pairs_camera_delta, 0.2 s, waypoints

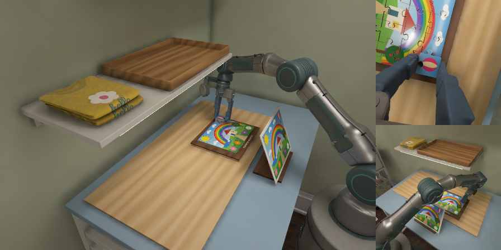R 148 -45 1263, -14 94 30, -85 -28 45, 44. Base. Camera 694, -1 -84 -54

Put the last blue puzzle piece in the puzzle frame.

position x=+0 y=+0 z=+0 rotation rx=-0.1 ry=-0.6 rz=-0.2 grip=-10 | base forward=+0 left=-1 turn_left=+0.0
